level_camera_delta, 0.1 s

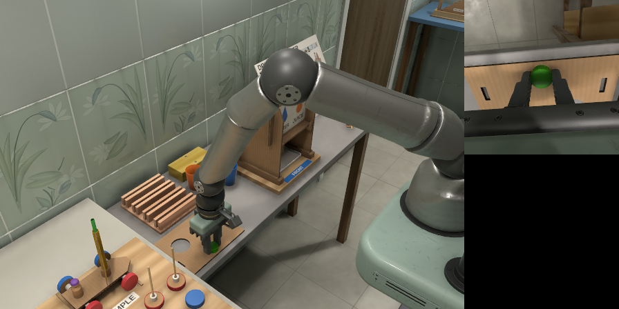R -56 861 798, 0 100 0, -64 0 -76, 29. Base. Camera 881, 0 58 82, 100 0 0

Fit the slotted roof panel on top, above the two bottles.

R505469502500500500472 B500500500
